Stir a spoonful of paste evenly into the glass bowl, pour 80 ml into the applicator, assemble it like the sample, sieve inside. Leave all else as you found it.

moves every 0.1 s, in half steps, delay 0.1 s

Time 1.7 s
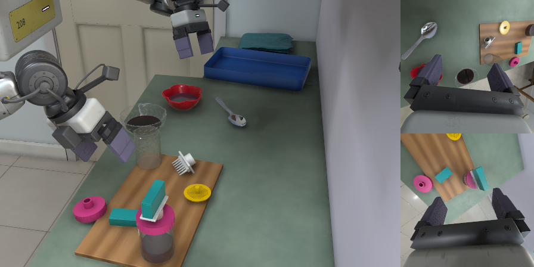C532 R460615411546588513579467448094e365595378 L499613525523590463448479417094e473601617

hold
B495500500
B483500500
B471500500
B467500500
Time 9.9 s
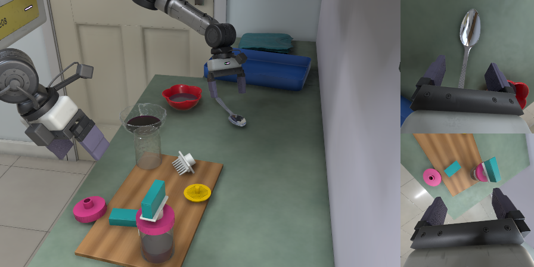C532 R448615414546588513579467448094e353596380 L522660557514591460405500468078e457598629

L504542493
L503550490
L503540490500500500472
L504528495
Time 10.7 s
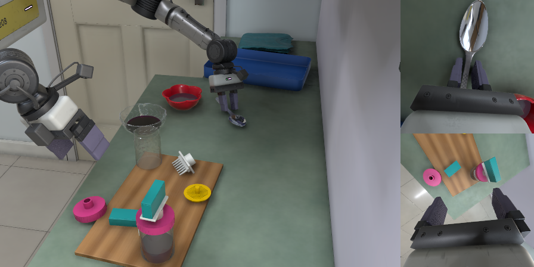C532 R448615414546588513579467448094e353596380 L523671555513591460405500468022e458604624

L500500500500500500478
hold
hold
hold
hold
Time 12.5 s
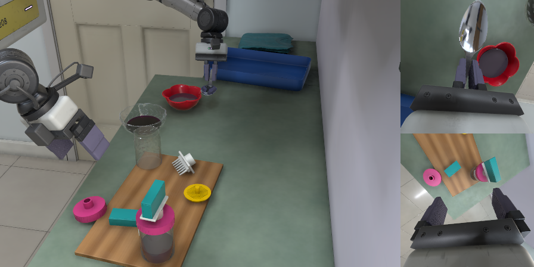C532 R448615414546588513579467448094e353596380 L506650566494591458401500515010e452592640

L423518548500544500500e465486542
L440520539500534500500
L468512522500520500500
hold
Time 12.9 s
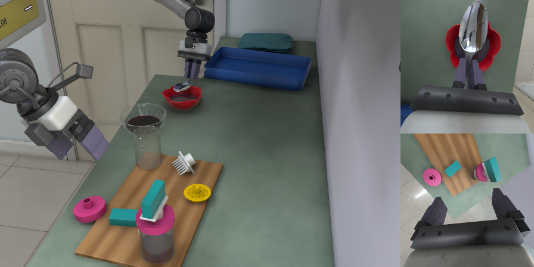C532 R448615414546588513579467448094e353596380 L492653576483591462409500542010e445590649

hold
hold
hold
L504496516522500490500
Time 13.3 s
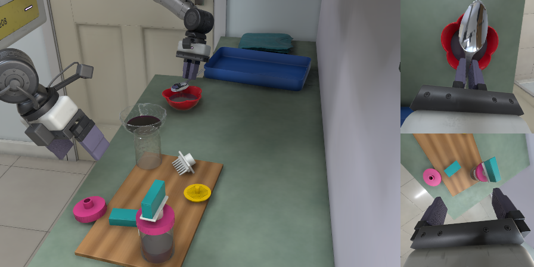C532 R448615414546588513579467448094e353596380 L491654576482591462410500543010e444590649

L508492529544500480500
L511490533556500473500
L509496526556498473500
L506504514554500474500
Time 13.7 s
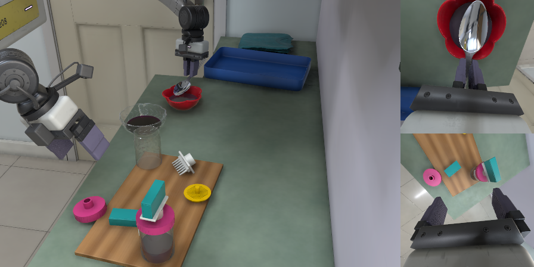C532 R448615414546588513579467448094e353596380 L493652581495599490410500543010e446587649

L503514505549500477500
L502522501529500486500
L501528498
L498526499495500503500
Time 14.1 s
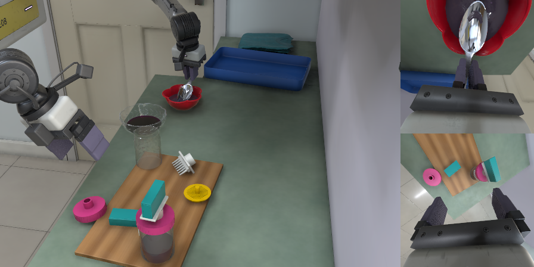C532 R448615413546588513579467448094e353596380 L493655582509598518410500543010e451589643

L497520497488500505500
L497514495486500506500
L497510495488500505500
L499506498490500505500
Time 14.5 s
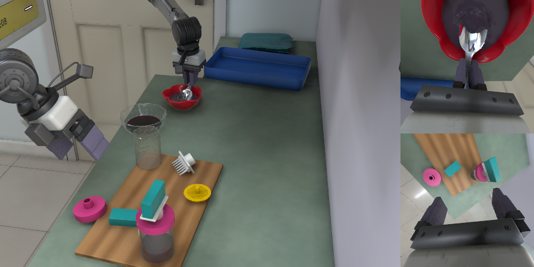C532 R448615414546588513579467448094e353596380 L493660581505599509410501543010e449591644

L499504498493500504500
L499504498494500505500
L499504498490500505500
L497502497466500517500e484492520
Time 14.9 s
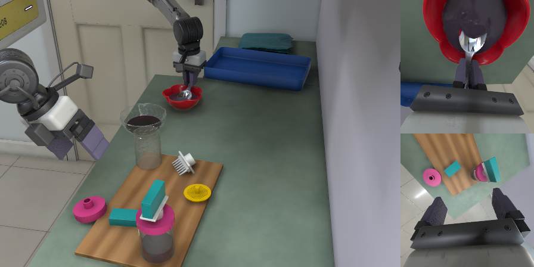C532 R448615414546588513579467448094e353596380 L493660581502600505410500543011e449591644

L497498497439500530500
L500490500432500532500
L502484501442500526500
L502482501467500513500
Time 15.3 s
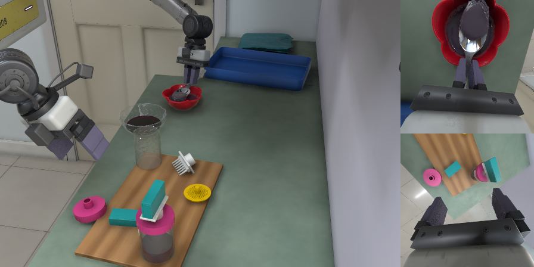C532 R448615414546588513579467448094e353596380 L492659581484593468410499543011e444591649

L504482501491498503500
L501488502
hold
hold
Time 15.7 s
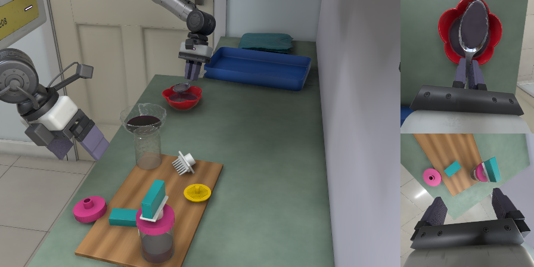C532 R448615414546588513579467448094e353596380 L492656581481590460410500543011e442590651

L500500500
hold
hold
hold
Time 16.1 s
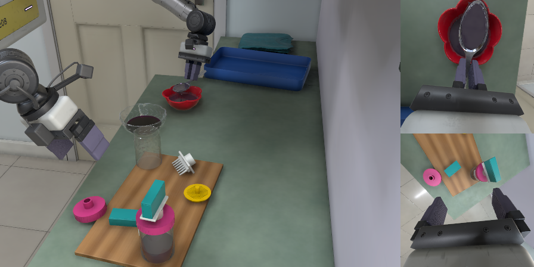C532 R448615414546588513579467448094e353596380 L492657581481590460410500543011e442590651

hold
hold
hold
hold
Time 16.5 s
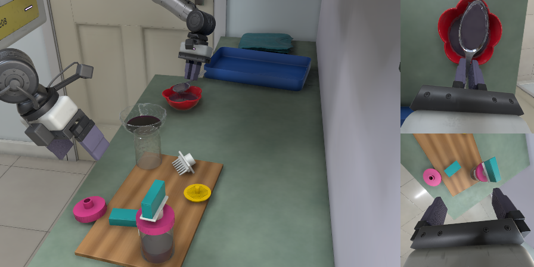C532 R448615414546588513579467448094e353596380 L492657581481590460410500543011e442590651

hold
hold
hold
hold
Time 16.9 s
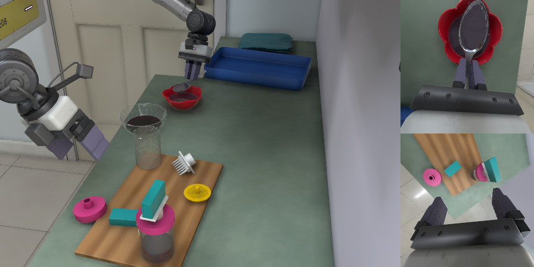C532 R448615414546588513579467448094e353596380 L492657581481590460410500543011e442590651

hold
hold
hold
hold
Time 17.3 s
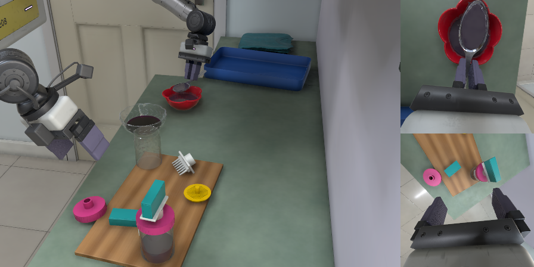C532 R448615414546588513579467448094e353596380 L492657581481590460410500543011e442590651

hold
hold
hold
hold
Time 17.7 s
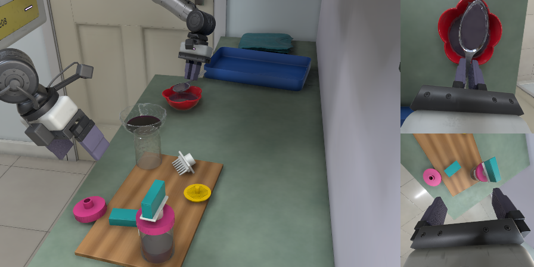C532 R448615414546588513579467448094e353596380 L492657581481590460410500543011e442590651

L500478500500504500500
L499458498500510500500
L494444486500522500500
L486444469500532500500
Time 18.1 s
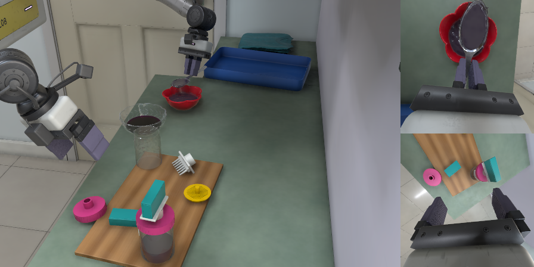C532 R448615414546588513579467448094e353596380 L492651581479590461412500547011e442589651

L479454446500536500500
L472470433500536500500
L467488423500534500500e540506458
L464498418500534500500
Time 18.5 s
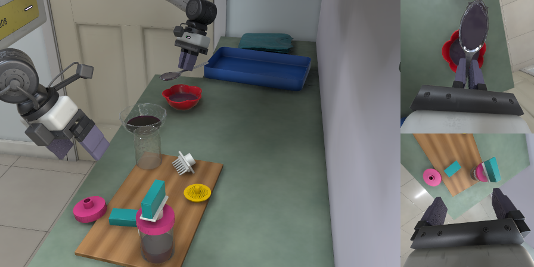C532 R448615414546588513579467448094e353596380 L487643570470590467426500567011e448588647

L466508417500530500500
L466514417500528500500
L466520417500528500500
L466522419500528500500
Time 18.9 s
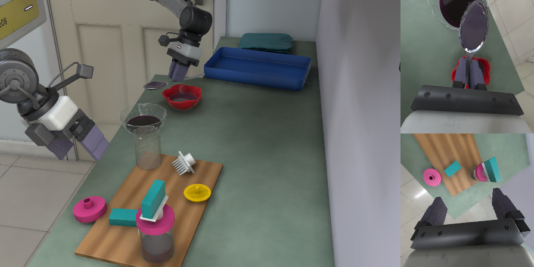C532 R448615414546588513579467448094e353596380 L480645552464590475442500582011e456591636

L468526419500528500500
L470528424500528500500
L473528436500524500500
L479522450500520500500e517512449
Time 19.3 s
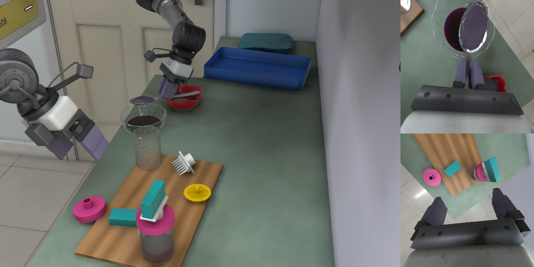C532 R448615414546588513579467448094e353596380 L474650536460590483460500592011e462597622

L487514473
L497504491
hold
hold
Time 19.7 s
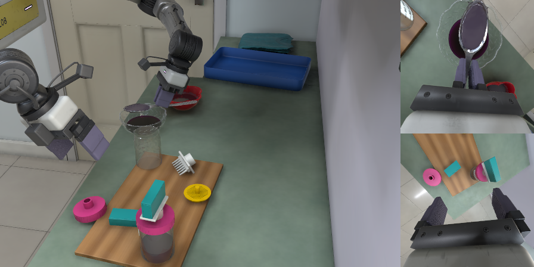C532 R448615414546588513579467448094e353595380 L472653531459590485466500594011e464599615

L508496502507500475500
L515492507517502451500
L515490507521502437500
L509492505523500438500
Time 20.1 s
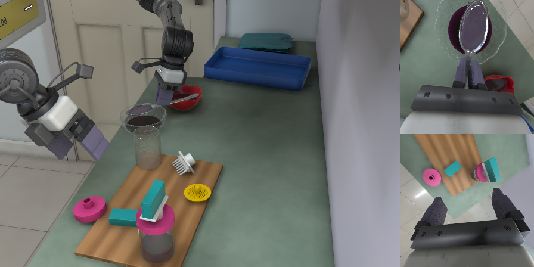C532 R448615414546588513579467448094e353595380 L473652532480598493467500594011e465597615

L502494501523498436500
L497496497523500436500
L487494494520500439500
L478488491519500445500e515504442
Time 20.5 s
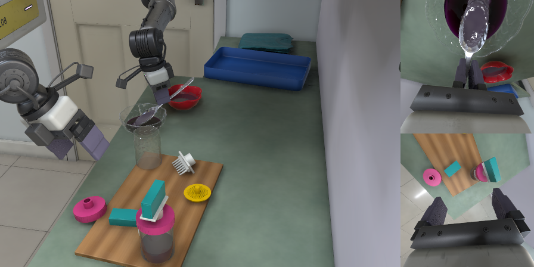C532 R448615414546588513579467448094e353595380 L473651532525597509467500594010e468594610

L466488488515500457500
L467492484511500470500
L495498475507500485500
L531500474
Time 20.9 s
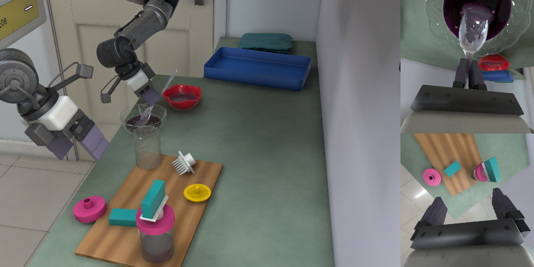C532 R448615414545588513579467448094e353596380 L467649529550585517467501594010e471596599

L554498495
L549498523e502478534
L521500548e497480551
L492500554e491490552
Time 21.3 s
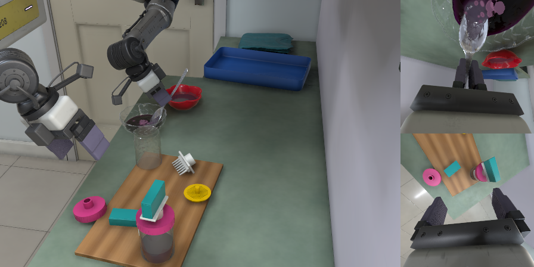C532 R448615414546588513579467448094e353595380 L477649530551584518467500594010e471594599

L462500535e491504531
L448500507e496514499
L454502474e502520465
L474500453e505518447
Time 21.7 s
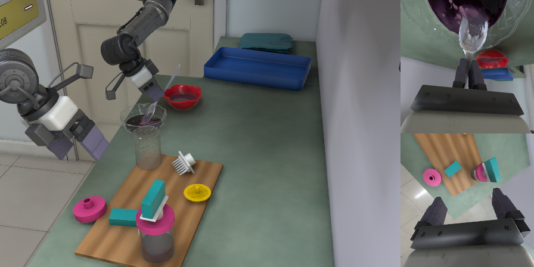C532 R448615414546588513579467448094e353595380 L469649535551584517467500594010e470594605

L509500448e508506452
L537500461e509494471
L552498495e505484506
L549498525e500482534
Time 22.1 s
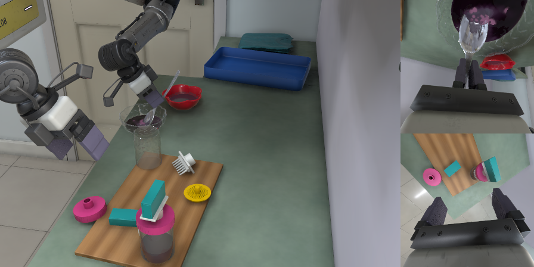C532 R448615413546588513579467448094e353596380 L472649526551584518467500594010e471596596

L523500549e495486553
L492502554e491494552
L462500535e491504529
L448500507e496514499
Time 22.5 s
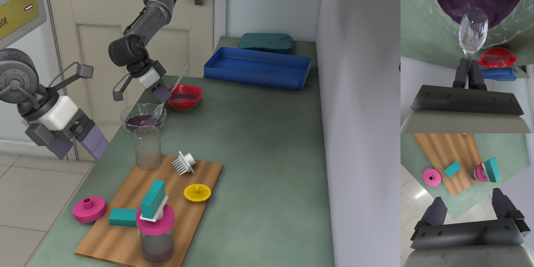C532 R448615414546588513579467448094e353595380 L475649536551584518467500594010e470593604

L454500474e502518465
L474500453
L509500448
L537500461
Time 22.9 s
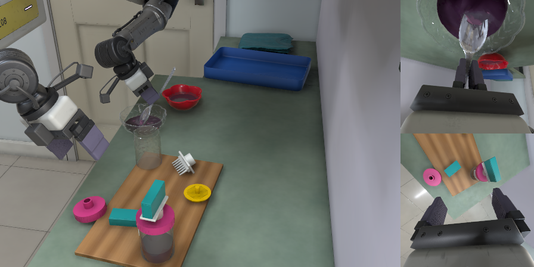C532 R448615414546588513579467448094e353595380 L467649530551584518467500594010e470596599

L552498493
L549498525
L523500549e497482551
L492500554e493488550
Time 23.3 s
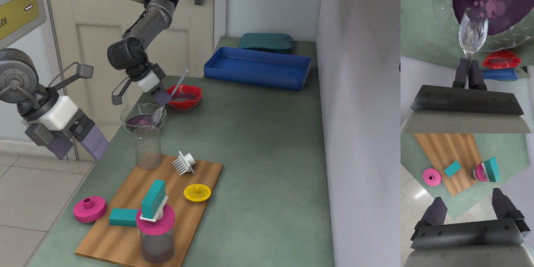C532 R448615414546588513579467448094e353595380 L477649530551584518467500594010e471595599

L462500535e493500529
L447500509e494514500
L454500474e500520465
L475500451e506518445
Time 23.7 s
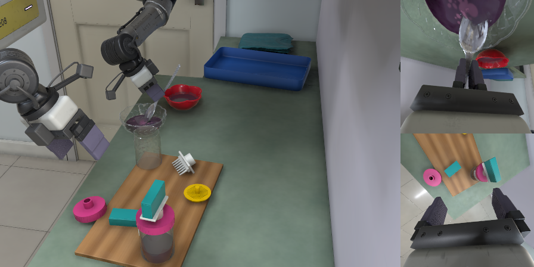C532 R448615414546588513579467448094e353595380 L469649536551584517467500594010e470594605

L509500448e509506450
L536500463e509494471
L552498495
L548500523
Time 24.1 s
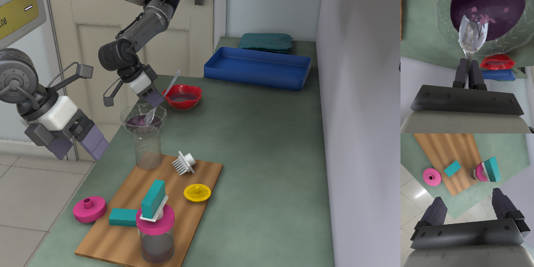C532 R448615413546588513579467448094e353596380 L472649527551584518467500594010e471596596

L521500548
L492500554
L462500537e491502531
L448500512e495510503
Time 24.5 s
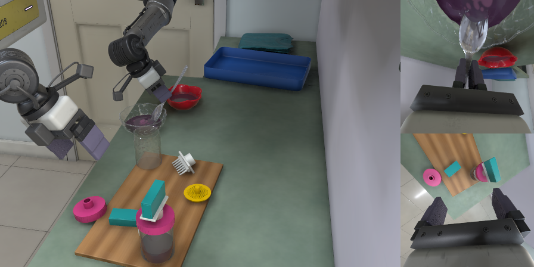C532 R448615414546588513579467448094e353596380 L473649536551584518467500594010e470594606

L461500497e500508492
hold
hold
hold
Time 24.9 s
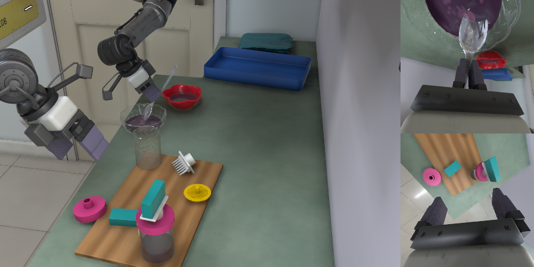C532 R448615414546588513579467448094e353596380 L468649536551584518467500594010e470595604

hold
L500500500
hold
hold
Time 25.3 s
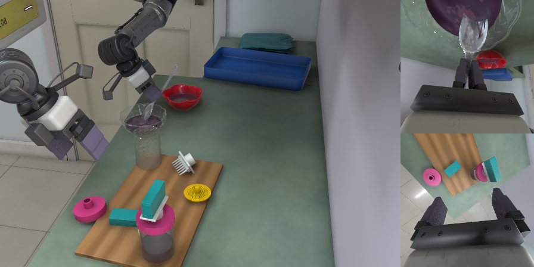C532 R448615414546588513579467448094e353596380 L468649536551584518467500594010e470595604

hold
L493500475
L489500453
L508500444
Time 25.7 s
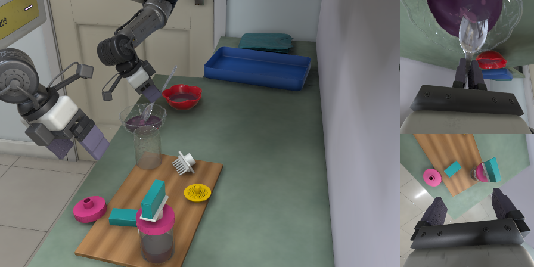C532 R448615414546588513579467448094e353596380 L468649533551584518467500594010e470596603

L535500460
L552498495e507482504
L549498525e503476532
L524500547e497482553
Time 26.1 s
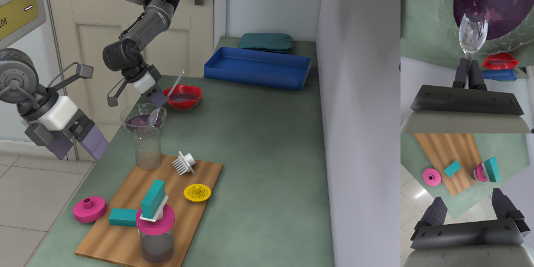C532 R448615414546588513579467448094e353596380 L475649528551584518467500594010e471596597

L492502554e490492553
L460500536e491504531
L447498509e494514498
L454500474e502520465
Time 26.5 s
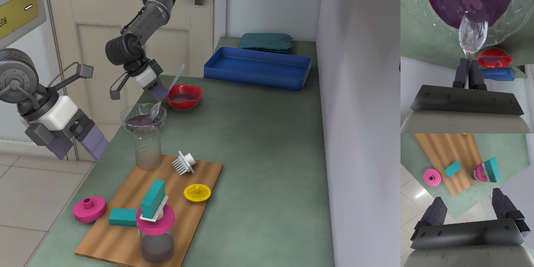C532 R448615414546588513579467448094e353595380 L472649537551584517467500594010e470594606

L475500451e506518445
L509500448e509506450
L539500461e507496471
L552500493e505486506
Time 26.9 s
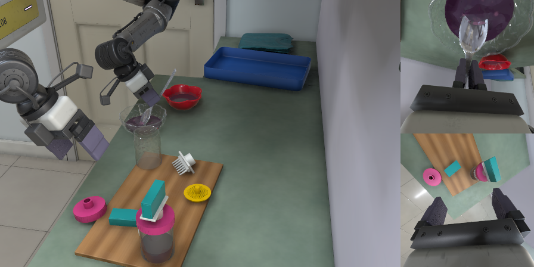C532 R448615413546588513579467448094e353595380 L469649528551584518467500594010e471597597

L547498524e502480536
L523500549e496484555
L492500554e491492552
L462500535e491504529
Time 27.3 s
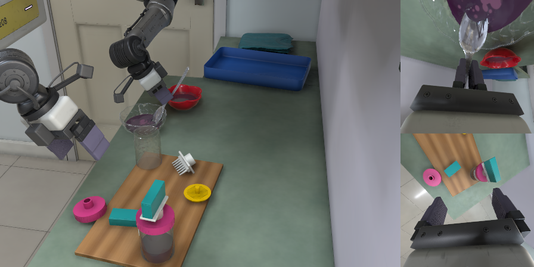C532 R448615414546588513579467448094e353596380 L476649533551584518467500594010e471594602

L448500507e494516498
L454500474e502520467
L474500453e505516447
L509500448e509506450
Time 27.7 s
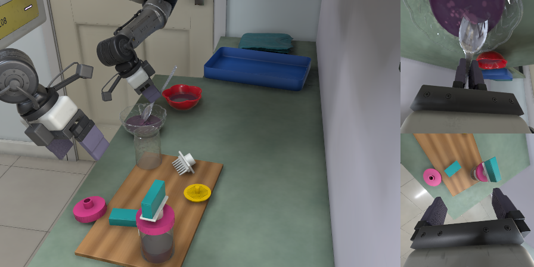C532 R448615414545588513579467448094e353595380 L467649533551584518467500594010e470596603

L537500461e509494471
L552498495
L549498525
L523500549
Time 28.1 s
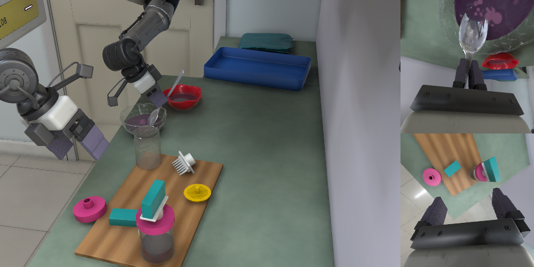C532 R448614413546588513579467448094e353595380 L475649528551584518467500594010e471595596

L493500552
L462500535e491504529
L447502509e496512499
L453500476e502516465
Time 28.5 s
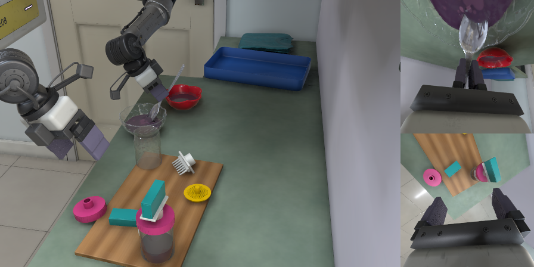C532 R448615414546588513579467448094e353595380 L472649536551584518467500594010e469594606

L475500451e506516445
L510500447e509506450
L537500461e509494471
L552498495e507484506
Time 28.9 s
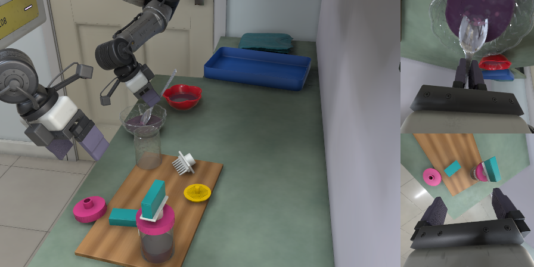C532 R448615413545588513579467448094e353595380 L469649528551584518467500594010e470597597

L549498525e501482532
L523500549e495486553
L492500554e490492553
L462500535e491504531
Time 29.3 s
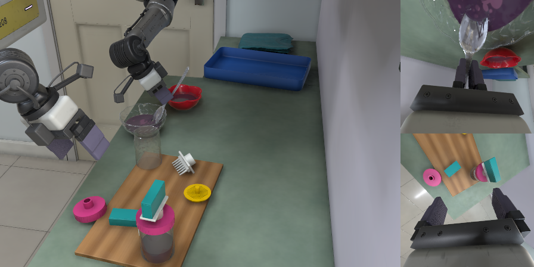C532 R448615414546588513579467448094e353595380 L476649533551584518467500594010e471594602

L445500509e494516498
L454500474e502520465
L475500451e507516448
L511500449e509504450
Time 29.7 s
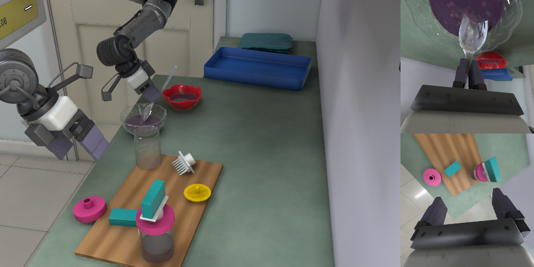C532 R448615414545588513579467448094e353596380 L467649533551584518467500594010e470596603

L536500463
L552500495
L548498523
L524500547
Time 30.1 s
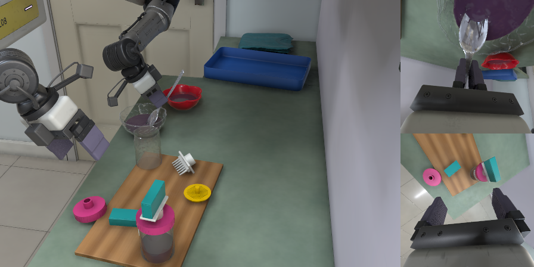C532 R448615413546588513579467448094e353595380 L475649528551584518467500594010e471596597

L497500553
L487500538
hold
hold
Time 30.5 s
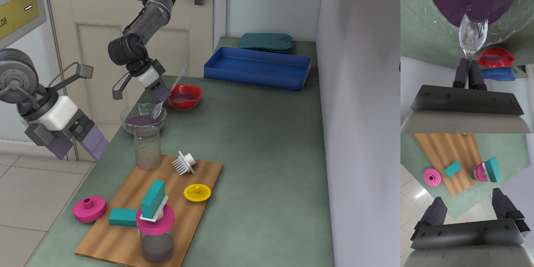C532 R448615414546588513579467448094e353596380 L475649536551584518467500594010e469594606

hold
hold
hold
hold
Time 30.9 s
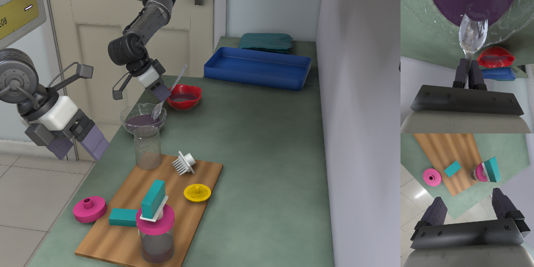C532 R448615414546588513579467448094e353596380 L475649536551584518467500594010e469594606

hold
L475500499e502502494
L451500496e500510485
L451500475e503516463
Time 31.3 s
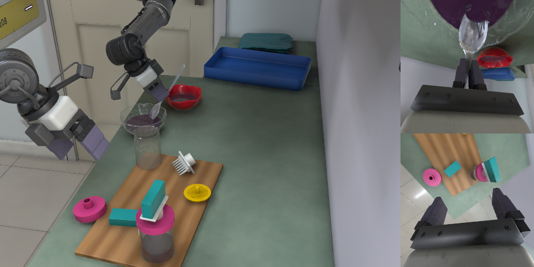C532 R448615414546588513579467448094e353596380 L472649536551584518467500594010e469595606

L474500453e505516447
L512500447e509506450
L539500461e509494471
L552500495
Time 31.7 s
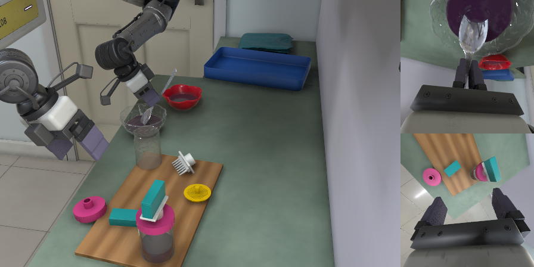C532 R448615413546588513579467448094e353595380 L469649528551584518467500594010e470597597

L547498524
L521500548
L492500554
L462500537
